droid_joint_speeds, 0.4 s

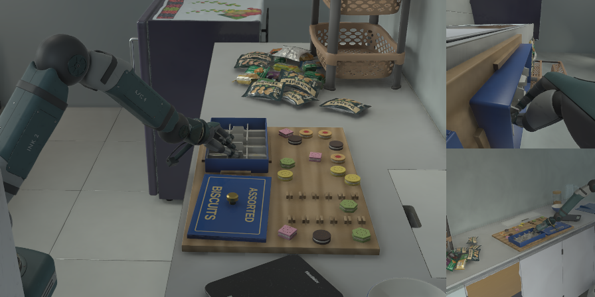R joints 37 34 103 -20 -55, 594 -434 52, 15 -74 -66, 99 7 15, 0, tips 15 38 124, 16 55 126, 6 44 65. Torso joints 535. Base. Camera -873 -536 783, 89 8 -44, 9 -100 -1

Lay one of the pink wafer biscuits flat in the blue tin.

[0.00, 0.00, 0.00, 0.00, 0.00, 0.91, 0.000, -0.013, 0.000, -0.002, 0.015, -0.002, 0.000, -0.002, 0.019, 0.000, 0.000, 0.000, 0.000]
